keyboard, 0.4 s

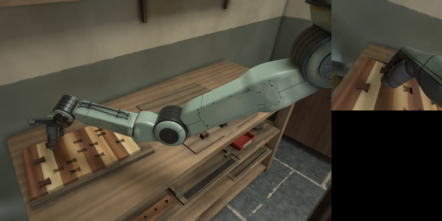R -463 585 637, -31 94 -15, -49 -2 87, 8, tips 19 37 149, 21 76 150, 8 52 89, -13 48 80. Base. Camera 649, 0 56 83, 100 0 0

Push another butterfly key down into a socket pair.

> d33 r25 w10 i1 l1
